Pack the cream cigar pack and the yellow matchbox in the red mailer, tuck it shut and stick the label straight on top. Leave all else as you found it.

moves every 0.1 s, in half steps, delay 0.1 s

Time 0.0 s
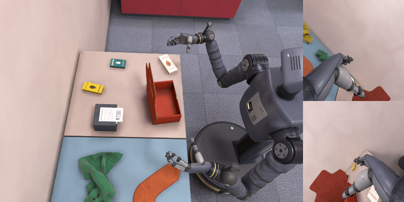C560 R552741476448496415415495553096t515488623i521606624m504606625r487607622l472604602e636805465 L542723326445489583582514556096t515512623i521394624m504394625r487393622l472396602e629802298

hold
R500496500 L500496500
R500488500e500488500 L500488500e500488500
R500478500e502476499 L500478500e503476501
R502468499e501466497 L502468499e503466501
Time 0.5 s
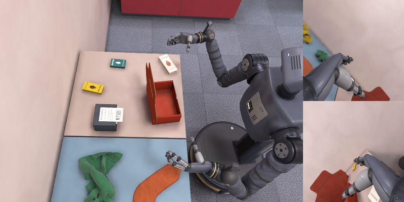C560 R552739476448496415415495553096t515488623i521606624m504606625r487607622l472604602e636804466 L542721326445489583582514556096t515512623i521394624m504394625r487393622l472396602e629801298

R502458499e498460501 L500458500e497460499
R500448500e497456507 L500448500e492454498
R500450500e497454507 L500450500e493454497
R500454500e498456504 L500454500e496456498
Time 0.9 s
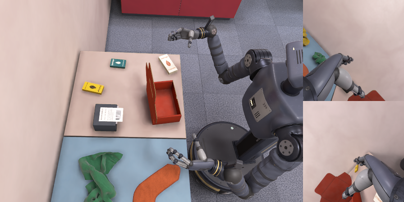C560 R552730476448496415415495553096t515488623i521606624m504606625r487607622l472604602e635796466 L542711326445489583582514556096t515512623i521394624m504394625r487393622l472396602e628792298

R500456500e498458501 L500456500e498458501
R500458500e500458500 L500458500e498458501
R500462500e502460499 L500462500e503460501
R500460500e500460500 L500460500e502460499
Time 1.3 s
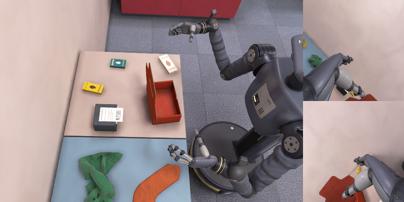C560 R552720476448496415415495553096t515488623i521606624m504606625r487607622l472604602e635786467 L542702326445489583582514556096t515512623i521394624m504394625r487393622l472396602e627783298

R500460500e501460497 L500460500e503460501
R500460500e501458497 L500460500e501458502
R500460500e502458499 L500460500e501458502
R500458500e500458500 L502458499e500458500
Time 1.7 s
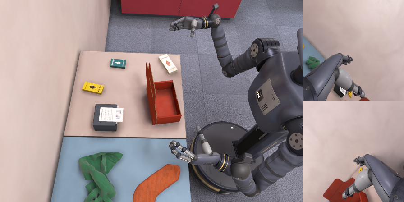C560 R552711476448496415415495553096t515488623i521606624m504606625r487607622l472604602e635777466 L542693326445489583582514556096t515512623i521394624m504394625r487393622l472396602e627774298

R500456500e498458501 L502456499e499458498
R500458500e500458500 L500458500e500458500
R500460500e502458499 L500460500e501460502
R500460500e502460499 L500460500e501460502
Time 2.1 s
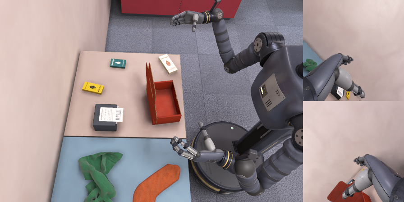C560 R552702476448496415415495553096t515488623i521606624m504606625r487607622l472604602e635768467 L542684326445489583582514556096t515512623i521394624m504394625r487393622l472396602e627765298

R502460499e500460500 L500460500e500460500
R502462499e501460497 L500462500e503460501
R500468500e504462492 L500468500e511464502
R500480500e504472492 L500480500e511474502
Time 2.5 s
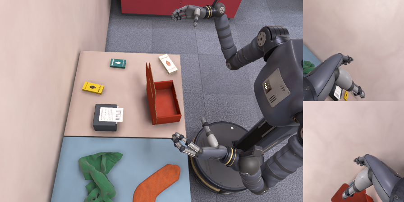C560 R552694476448496415415495553096t515488623i521606624m504606625r487607622l472604602e635760466 L542675326445489583582514556096t515512623i521394624m504394625r487393622l472396602e628756298

R500492500e502488496 L500492500e506488501
R500498500 L500498500
hold
hold
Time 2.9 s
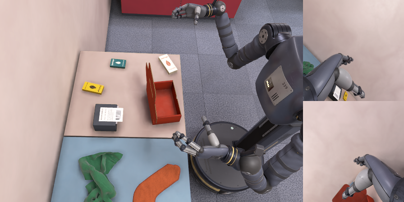C560 R552692476448496415415495553096t515488623i521606624m504606625r487607622l472604602e636756465 L542674326445489583582513556096t515512623i521394624m504394625r487393622l472396602e629753298

hold
hold
Lr500501500
Li501500500m501500500r500518501l500505503
Li502500500r501547490l503533506
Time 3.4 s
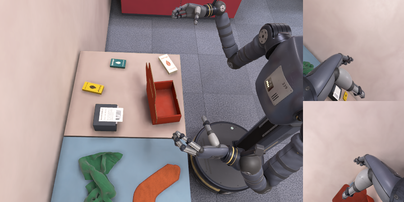C560 R552692476448496415415495553096t515488623i521606624m504606625r487607622l472604602e636756465 L542674326445489583582514556096t515512623i521394624m504394625r487394622l472396602e629753298

Lm502500500r502563461l507560489
Li502500500r502545449l507558460
Lr501518457l502530454
Lr501502480l501506469
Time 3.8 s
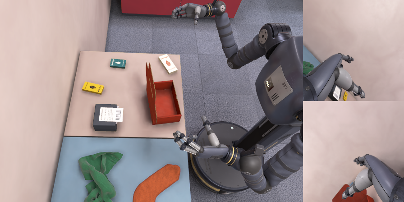C560 R552692476448496415415495553096t515488623i521606624m504606625r487607622l472604602e636756465 L542673326445489583582514556096t515512623i523395624m506394625r489459579l478461580e629753298

Ll501499491
Lr500500498l501500498
Rr500499500 Lr500500498l501500498
Ri501500500m501500500r500482501l500495503
Ri502500500r501452490l503467506 Ll500500498
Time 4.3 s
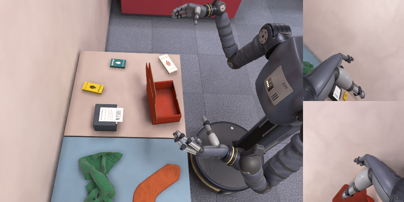C560 R552692476448496415415495553096t515488623i521606624m504606625r487606622l472604602e636756465 L542673326445489583582514556096t515512623i524395624m506394625r490460566l479461561e629753298

Rm502500500r502437461l507440489
Ri502500500r502455449l507442460
Rl502470454
Rr501498480l500494469
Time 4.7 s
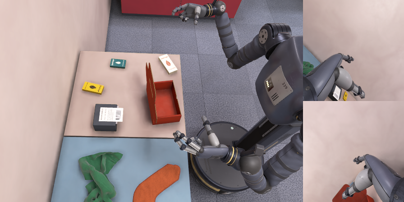C560 R552692476448496415415495553096t515488623i523605624m506606625r489540579l478539581e636756465 L542673326445489583582514556096t515512623i524395624m506394625r490460566l479461560e629753298

Rl501501489
Rt500503501i500494501m500497500r500500495l501500496
R491508497508496504500t500511501i500486501m500488500
R478518493517492508500t500511501m500488500
